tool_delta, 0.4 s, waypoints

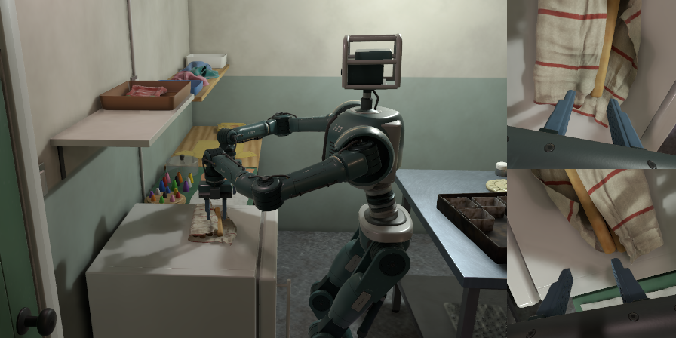R -105 686 1783, -3 98 -18, -99 -1 12, 53. L -129 696 1573, 0 100 1, 100 0 2, 43. Base. Camera 773, 0 32 95, 100 0 0

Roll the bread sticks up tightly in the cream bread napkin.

R500500500501499500503 L503500500500499499500 B500500500
